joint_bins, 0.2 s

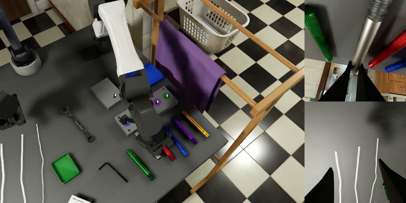R joints 37 9 96 76 91 39, 266 -115 119, 0 -2 -100, 5 100 -2, 75. L joints 11 32 90 21 101 13, 569 227 34, 63 7 -78, -11 99 0, 14. Camera 789 43 799, -43 31 -85, 53 85 4

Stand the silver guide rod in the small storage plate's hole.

128 128 128 128 128 128 255 134 90 183 73 141 126 43
